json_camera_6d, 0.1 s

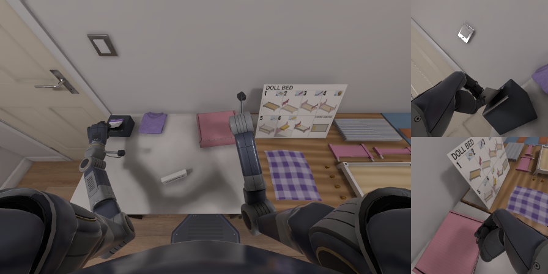R 139 -56 686, -38 -1 93, 92 2 38, 0, tips 21 44 80, 17 48 125, 6 44 74, -10 40 66, -22 39 60. L -513 -48 745, -31 -28 91, 0 96 30, 0, tips 15 -41 124, 24 -52 125, 6 -51 125, -10 -43 56, -22 -42 51. Base. Head 0 56. Camera 1487, 0 -56 -83
{"right": {"position": [0.139, -0.056, 0.686], "rotation": [0.026, -1.000, 0.001, 0.925, 0.024, 0.380], "gripper": 0.000, "thumb": [0.021, 0.044, 0.080], "index": [0.017, 0.048, 0.125], "middle": [0.006, 0.044, 0.074], "ring": [-0.010, 0.040, 0.066], "little": [-0.022, 0.039, 0.060]}, "left": {"position": [-0.513, -0.048, 0.745], "rotation": [0.952, -0.091, 0.291, 0.000, 0.955, 0.296], "gripper": 0.000, "thumb": [0.015, -0.041, 0.124], "index": [0.024, -0.052, 0.125], "middle": [0.006, -0.051, 0.125], "ring": [-0.010, -0.043, 0.056], "little": [-0.022, -0.042, 0.051]}, "base": [0.000, 0.000, 0.000], "head": [0.000, 0.978]}

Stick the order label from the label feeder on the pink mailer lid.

{"right": {"position": [0.140, -0.056, 0.686], "rotation": [0.026, -1.000, 0.001, 0.925, 0.025, 0.380], "gripper": 0.000, "thumb": [0.021, 0.044, 0.081], "index": [0.017, 0.048, 0.125], "middle": [0.006, 0.043, 0.075], "ring": [-0.010, 0.040, 0.066], "little": [-0.022, 0.039, 0.060]}, "left": {"position": [-0.513, -0.052, 0.737], "rotation": [0.953, -0.079, 0.293, -0.012, 0.955, 0.295], "gripper": 0.000, "thumb": [0.016, -0.051, 0.120], "index": [0.022, -0.046, 0.123], "middle": [0.005, -0.045, 0.121], "ring": [-0.010, -0.043, 0.056], "little": [-0.021, -0.042, 0.051]}, "base": [0.000, 0.000, 0.000], "head": [0.000, 0.978]}
